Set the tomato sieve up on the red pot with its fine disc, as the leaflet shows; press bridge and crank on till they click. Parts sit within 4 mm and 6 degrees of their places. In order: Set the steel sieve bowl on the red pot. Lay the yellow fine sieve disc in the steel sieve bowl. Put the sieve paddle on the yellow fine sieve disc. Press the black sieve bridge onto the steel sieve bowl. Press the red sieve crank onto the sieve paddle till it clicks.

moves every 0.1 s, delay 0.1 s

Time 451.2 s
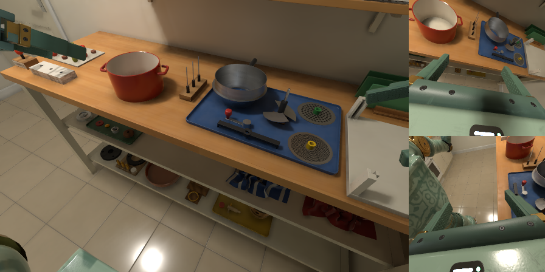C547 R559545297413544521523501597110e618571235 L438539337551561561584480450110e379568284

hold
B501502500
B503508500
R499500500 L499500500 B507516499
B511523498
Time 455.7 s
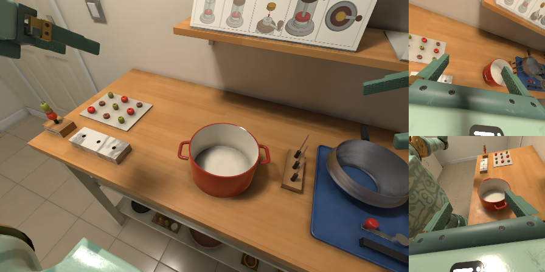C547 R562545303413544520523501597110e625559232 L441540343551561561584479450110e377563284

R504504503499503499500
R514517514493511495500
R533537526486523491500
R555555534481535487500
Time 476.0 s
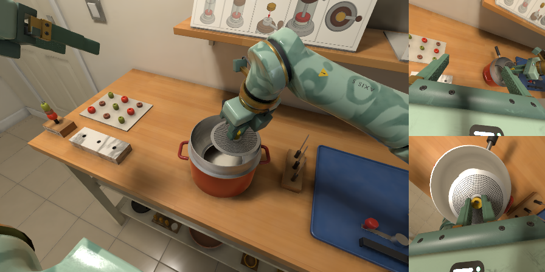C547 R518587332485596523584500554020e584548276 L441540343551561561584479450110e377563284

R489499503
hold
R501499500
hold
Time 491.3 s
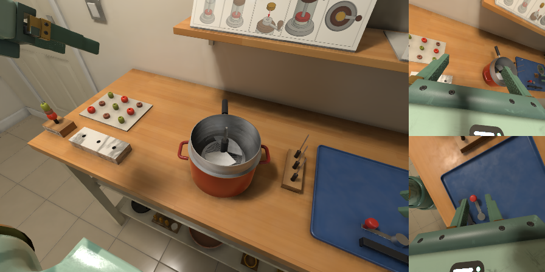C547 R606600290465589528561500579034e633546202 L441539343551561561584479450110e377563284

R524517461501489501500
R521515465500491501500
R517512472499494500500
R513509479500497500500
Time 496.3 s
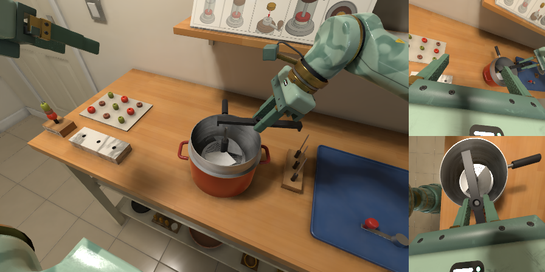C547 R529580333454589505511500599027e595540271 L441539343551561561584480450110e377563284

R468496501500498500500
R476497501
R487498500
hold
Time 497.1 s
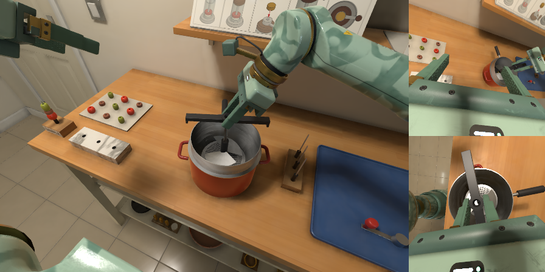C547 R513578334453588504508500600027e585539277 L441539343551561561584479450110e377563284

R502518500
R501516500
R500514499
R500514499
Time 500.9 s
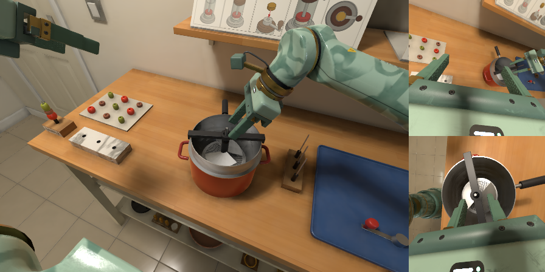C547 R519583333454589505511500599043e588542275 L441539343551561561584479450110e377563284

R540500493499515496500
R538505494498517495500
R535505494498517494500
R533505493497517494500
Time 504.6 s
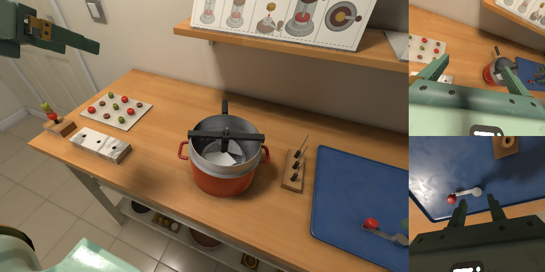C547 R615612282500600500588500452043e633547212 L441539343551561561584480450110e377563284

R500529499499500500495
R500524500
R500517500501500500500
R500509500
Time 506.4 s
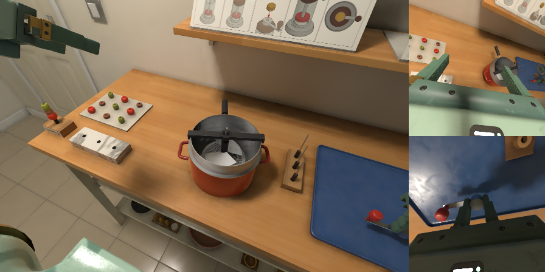C547 R612616284500600500591500459025e632549215 L441539343551561561584480450110e377563284

R486480513500482501500
R488483512500482501500
R489484511500481500500
R489485510500481500500
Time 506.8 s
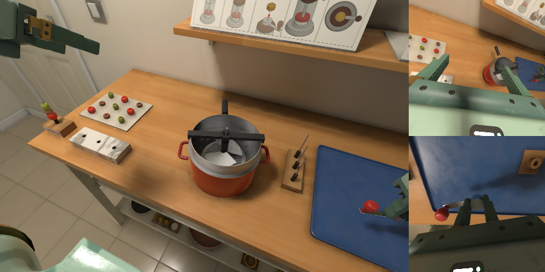C547 R606608290500600500599500486025e631546222 L441539343551561561584480450110e377563284

R488485510500482500500
R488485510501482500500
R488485510501481501500
R488486511500481501500
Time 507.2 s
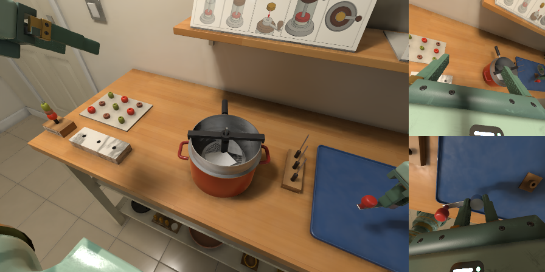C547 R601601295500600500599500515025e630542228 L441539343551561561584480450110e377563284

R488486511500482500500
R486487511500482500500
R486488511500482500500
R486488512500482500500
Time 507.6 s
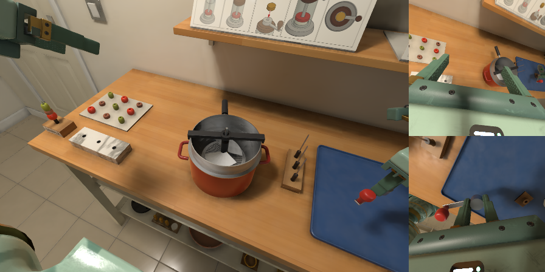C547 R595596300500600500591500542025e628538234 L441539343551561561584480450110e377563284

R486489511500482500500
R485490511501481500500
R485491511501481501500
R484491512500482501500
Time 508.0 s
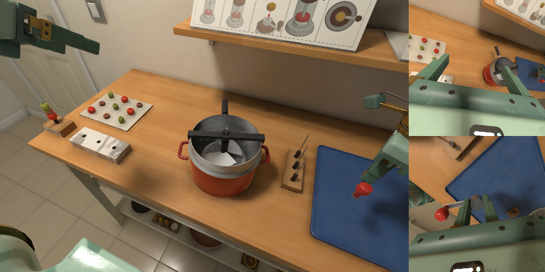C547 R589591305500600500575500566025e624535241 L441539343551561561584480450110e377563284

R483492512500482500500
R483493511500482500500
R483494511501482500500
R483495511501482500500
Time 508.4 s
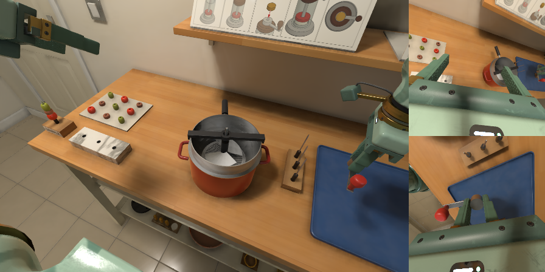C547 R582588310500600500554501584025e620532248 L441539343551561561584479450110e377563284

R482496511500481500500
R482496510500481500500
R482496510500482501500
R482496510500482501500
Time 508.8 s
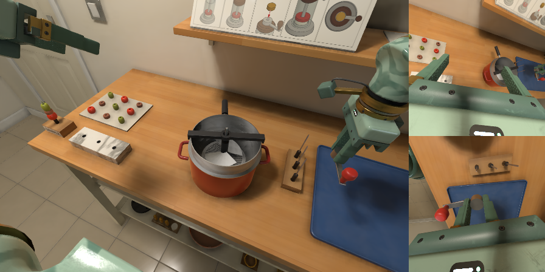C547 R574587315500600500527500596025e615529254 L441539343551561561584479450110e377563284

R481497509500482500500
R480497508501482500500
R481496508501481500500
R481496508500481500500
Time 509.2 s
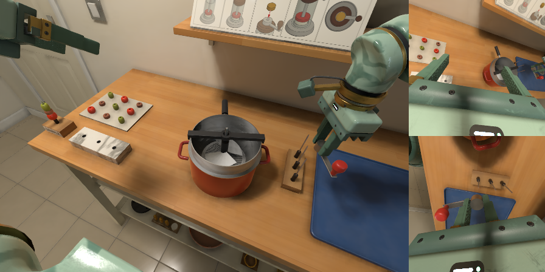C547 R566585320499600500499500600025e609527260 L441539343551561561584480450110e377563284

R481497508500482500500
R480497508500482500500
R480497507500482500500
R480497506500482501500
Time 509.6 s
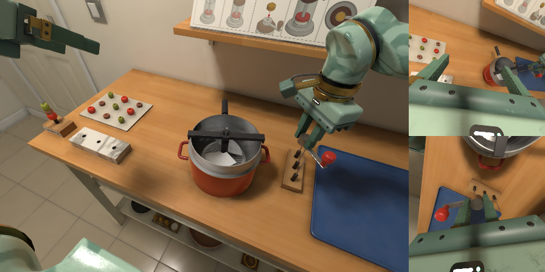C547 R557584324500600499471501596025e602525266 L441539343551561561584480450110e377563284

R480496506501482501500
R480496506501482500500
R480496505500481500500
R480497505500481500500
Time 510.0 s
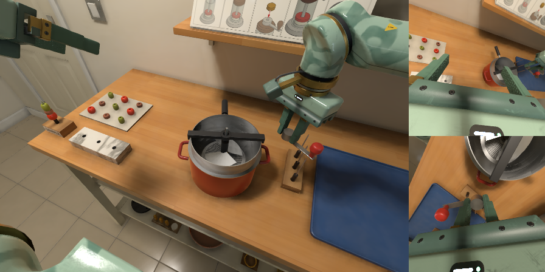C547 R548583326500600499445500584025e595524270 L441539343551561561584480450110e377563284

R480497505500482500500
R480497505500482500500
R479497505501482500500
R479496504501482500500
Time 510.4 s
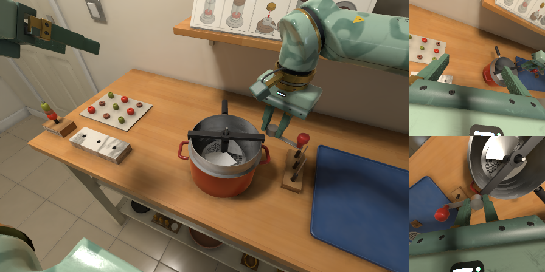C547 R539582329500600499424501565025e587522274 L441539343551561561584480450110e377563284

R480496504500481500500
R480497504500482500500
R479497503500482500500
R480497503500482500500
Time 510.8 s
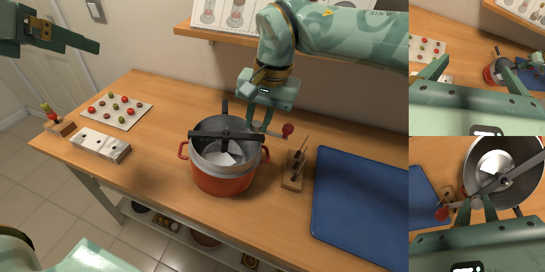C547 R530581331500600499409501541025e579521277 L441539343551561561584480450110e377563284

R478497504501483501500
R474496504501485501500
R475496504500487500500
R478496503500490500500
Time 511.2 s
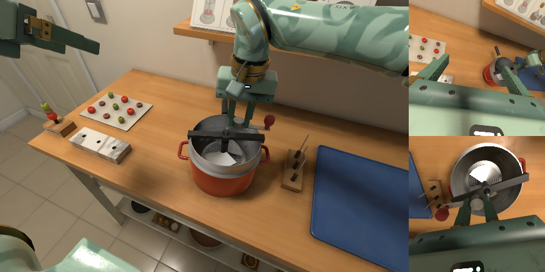C547 R519579333500600499401500516025e569521279 L441539343551561561584480450110e377563284

R485497502500493500500
hold
hold
R500500499
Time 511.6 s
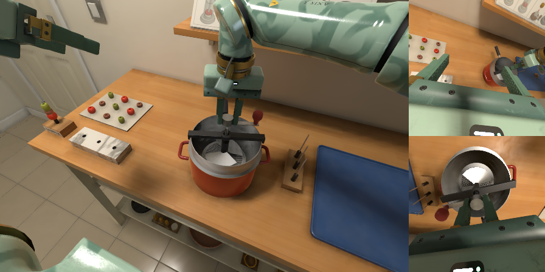C547 R515578334500600499400500508025e562520280 L441539343551561561584479450110e377563284

hold
R500502499
R501508499501500499500
R501512499
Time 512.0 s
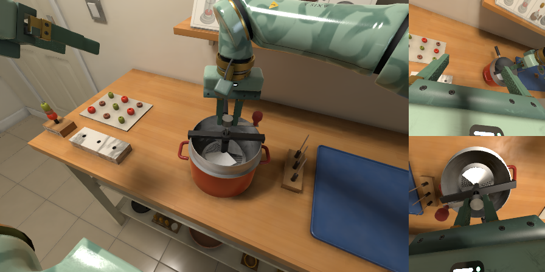C547 R515580334500600499400500508025e562521280 L441539343551561561584479450110e377563284

R501511499
R500510499
R500508500
R500505500
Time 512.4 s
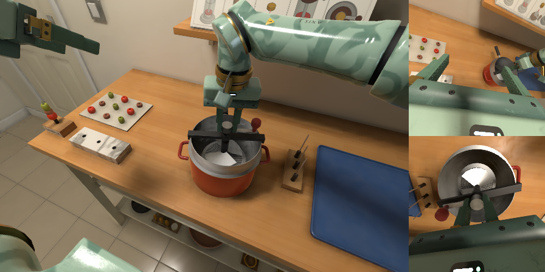C547 R515585334501600500400501508025e563523281 L441539343551561561584479450110e377563284

hold
hold
hold
R500503499
R501506499
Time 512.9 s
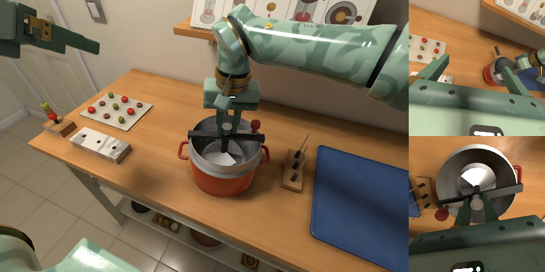C547 R515586334501600500400501508025e563524281 L441539343551561561584479450110e377563284

R500509499
R500512500
R501515500
R501517500
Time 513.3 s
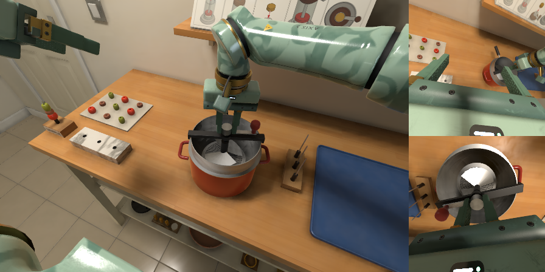C547 R515586334501600501400501508025e563525281 L441539343551561561584480450110e377563285

R500517500
R500516500
R500512500e501510502
R500507499
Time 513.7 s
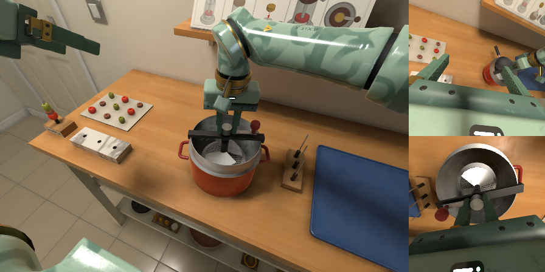C547 R515586335501600501400501508025e563525282 L441539343551561561584480450110e377563285

R500501499
R500497499
R500496499
R500496499
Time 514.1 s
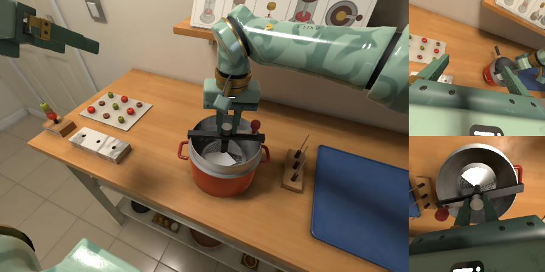C547 R515586334501600500400501508025e563525281 L441539343551561561584479450110e377562284

hold
hold
R500493500
R500488500
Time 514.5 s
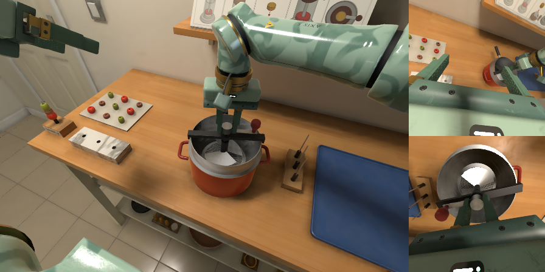C547 R515585334501600500400501508025e563524281 L441539343551561561584479450110e377562284

R500494499
R500504499
R501508500
R500508500500500500510
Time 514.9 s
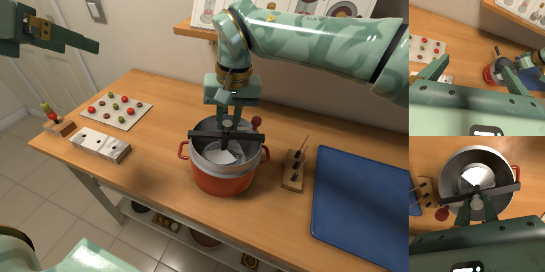C547 R515583334501600500400501508025e563523281 L441539343551561561584479450110e377563284

R500505499500500500509
hold
hold
R500498500
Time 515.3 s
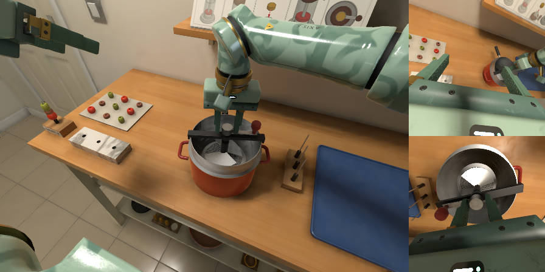C547 R515586334501600500400501508034e563525281 L441539343551561561584479450110e377563284

R500491500500499500500
R500485499
R500489499
R500495500500500501500
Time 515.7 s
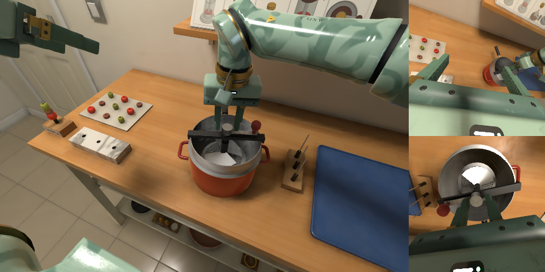C547 R515582334501600500400501507034e563523281 L441539343551561561584479450110e377563284

R500499500
R501500499500500500479
hold
hold
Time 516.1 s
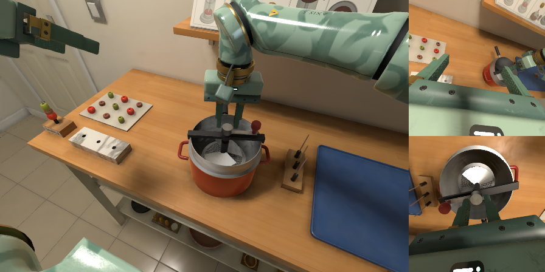C547 R515581334500600500400500507029e563522280 L441539343551561561584479450110e377563284

R500500500
R500501500
R500505500
R500508500
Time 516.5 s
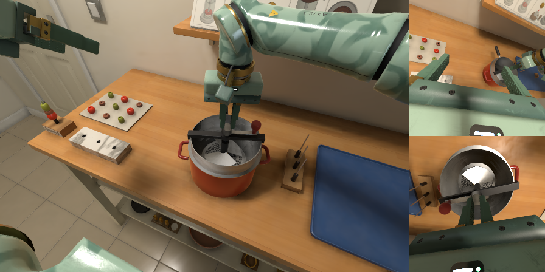C547 R515582334500600500400500507013e563522280 L441539343551561561584479450110e377563284

R500509499
R501513499
R501516500
R501519500
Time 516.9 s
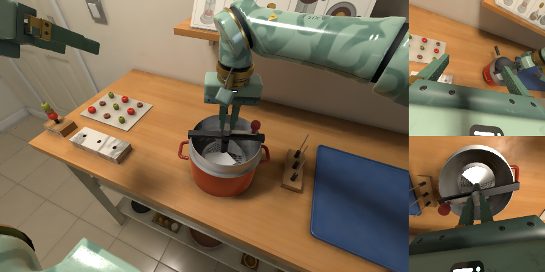C547 R515582335500600501400500507013e564523281 L441539343551561561584480450110e377563285

R501520500
R501501502500500500500
hold
hold
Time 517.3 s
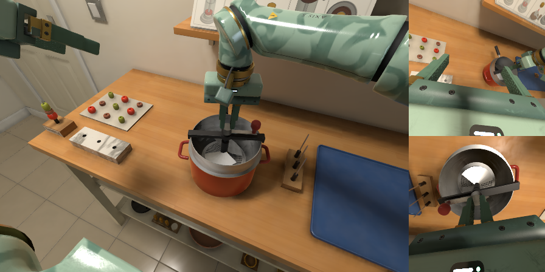C547 R515582334500600501400500507013e564523280 L441539343551561561584479450110e377563284

hold
hold
hold
R501500499498500500500
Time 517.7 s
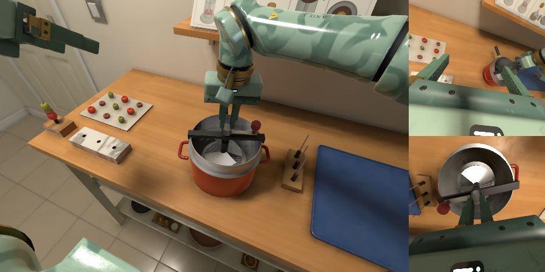C547 R515582334500600501400500507013e564523281 L441539343551561561584479450110e377563284

R501499499498500499521
R501498499499500499500
hold
hold
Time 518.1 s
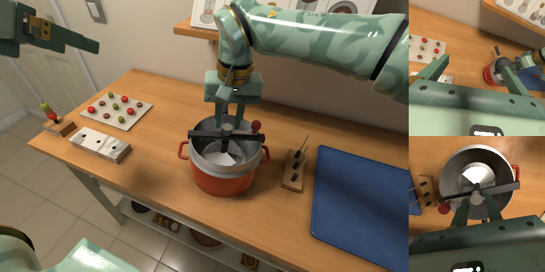C547 R515582334500600499400500507034e563522280 L441539343551561561584479450110e377563284

R500501499
R500509499
R500515500
R500511500
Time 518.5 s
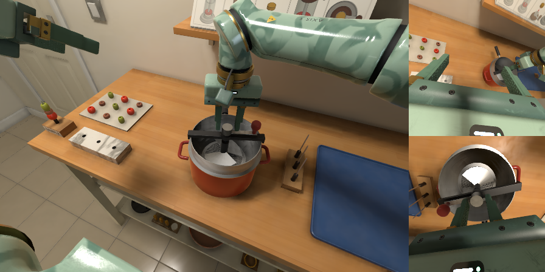C547 R515584334500600499400500507034e563523281 L441539343551561561584479450110e377563284

hold
hold
R500501499499500500466
hold
hold
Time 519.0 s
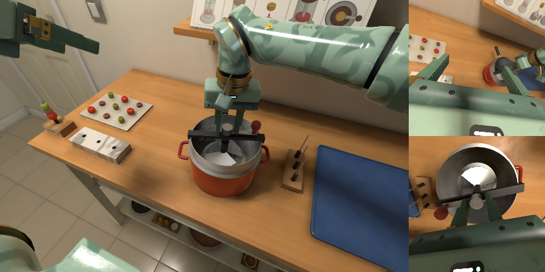C547 R515586334501600499400501507025e563525281 L441539343551561561584479450110e377563284

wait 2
R501499500
R501497500
hold
R500498499
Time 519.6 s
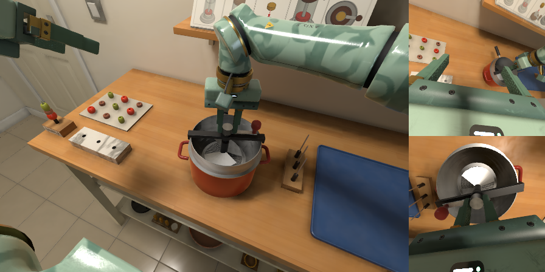C547 R515586334500600498400500507025e563525281 L441539343551561561584479450110e377563284

R500498499501500500500
hold
hold
R500502500
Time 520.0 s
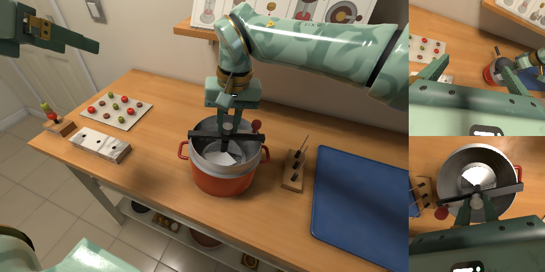C547 R515585334500600499400500507025e563524281 L441539343551561561584479450110e377563284

R500504500500500500516
R500503499
hold
hold
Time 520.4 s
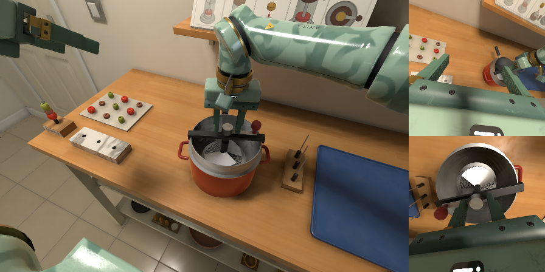C547 R515586334500600499400500507041e563525281 L441539343551561561584479450110e377563284

R500499500
R500487500
R501472499
R503460496
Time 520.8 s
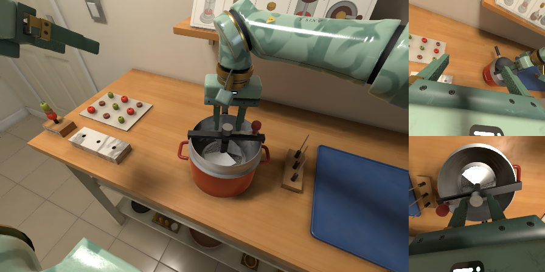C547 R515582334500600499400500507041e563523281 L441539343551561561584479450110e377563284

R505454492500500500539
R509452486
R513452482
R514456481
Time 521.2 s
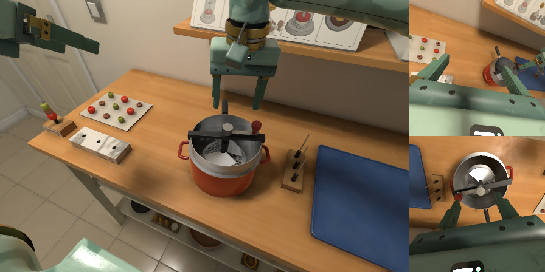C547 R518562330500600500400500508080e565511277 L441539343551561561584479450110e377563284

R513460482
R511468485
R508475489
R504486494
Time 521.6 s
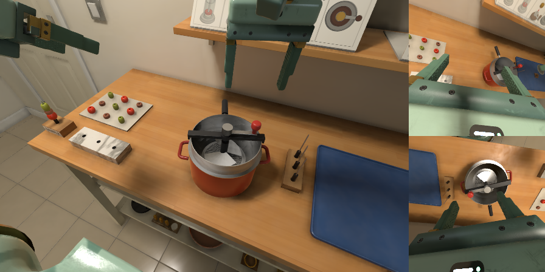C547 R523546323500600500400500508080e571500271 L441539343551561561584479450110e377563284

hold
L500500500
hold
R501500499
